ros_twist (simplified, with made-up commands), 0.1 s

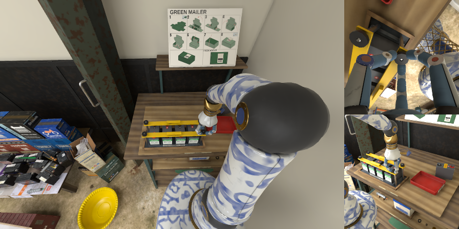R 395 -36 992, -1 0 -100, -100 2 1, 21, tips 0 -18 146, 16 9 146, -17 9 146. Base. Camera 19 148 1549, 67 -3 -74, -4 -100 0

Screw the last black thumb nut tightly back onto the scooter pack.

twist: {linear: {x: 0.000, y: 0.000, z: 0.000}, angular: {x: 0.03, y: 0.00, z: -0.25}}
gripper: {position: 0.006}
thumb: {thumb_x: 0.000, thumb_y: 0.000, thumb_z: 0.000}
index: {index_x: 0.000, index_y: 0.000, index_z: 0.000}
middle: {middle_x: 0.000, middle_y: 0.000, middle_z: 0.000}
cmd_vel: {linear: {x: 0.000, y: 0.000}, angular: {z: 0.00}}
